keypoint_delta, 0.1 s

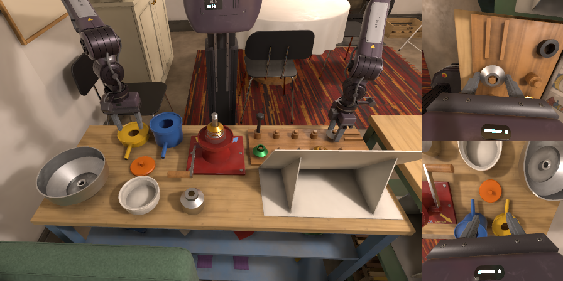R -300 522 608, 0 100 0, -100 0 -6, 60. L 468 667 694, 0 100 0, -4 0 -100, 57. Base. Camera 691, -3 70 71, 100 4 0

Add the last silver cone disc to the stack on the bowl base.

R500500500500500500500500500 L500485500501500504500500495 B500500500
